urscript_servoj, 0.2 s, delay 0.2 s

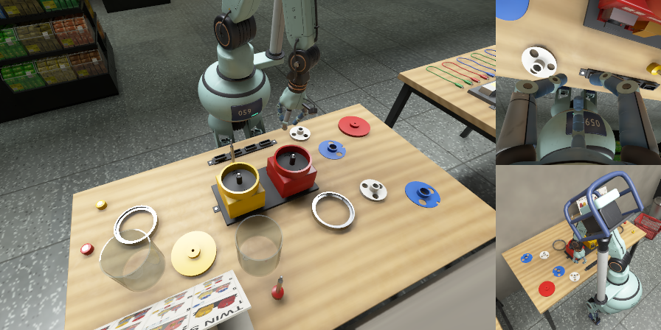R joints -18 19 139 -13 22 136, 269 83 127, -8 -7 -99, -27 -96 9, 40, tips 0 -28 146, 24 14 146, -24 14 147. Torso joints 291. Base. Camera 877 -322 718, -61 24 -76, 39 92 -3
servoj([-0.3165, 0.3310, 2.4222, -0.2191, 0.3815, 2.3764])
rq_move(183)
set_thumb([0.000, -0.028, 0.146])
set_index([0.024, 0.014, 0.146])
set_middle([-0.024, 0.014, 0.147])
set_torso([0.291])
set_base([0.000, 0.000, 0.0000])

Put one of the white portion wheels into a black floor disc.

servoj([-0.5526, 0.4822, 2.3726, -0.2004, 0.3291, 2.3547])
rq_move(182)
set_index([0.024, 0.015, 0.146])
